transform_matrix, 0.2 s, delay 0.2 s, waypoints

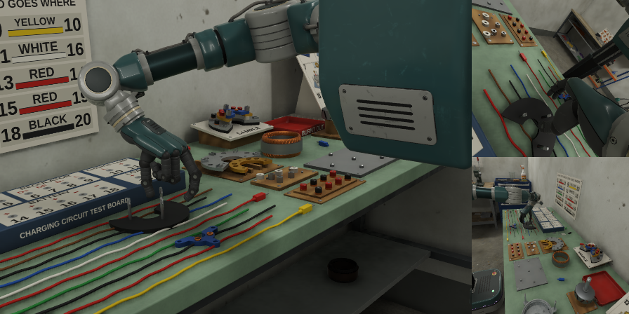R 500 13 48, -2 -1 -100, -89 -46 2, 59, tips 15 10 125, 24 83 126, 6 84 125, -10 40 67, -22 39 60. Base. Camera -240 624 368, 66 -70 -27, -73 -68 -4
matrix: 0.458 -0.889 -0.017 0.500 -0.889 -0.458 -0.006 0.013 -0.002 0.018 -1.000 0.048; gripper: 0.059; thumb: 0.015 0.010 0.125; index: 0.024 0.083 0.126; middle: 0.006 0.084 0.125; ring: -0.010 0.040 0.067; little: -0.022 0.039 0.060
base: 0.000 0.000 0.000

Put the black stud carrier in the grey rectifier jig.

matrix: 0.457 -0.889 -0.016 0.499 -0.890 -0.457 -0.006 0.008 -0.002 0.017 -1.000 0.027; thumb: 0.015 0.009 0.125; index: 0.024 0.084 0.126; little: -0.021 0.039 0.060
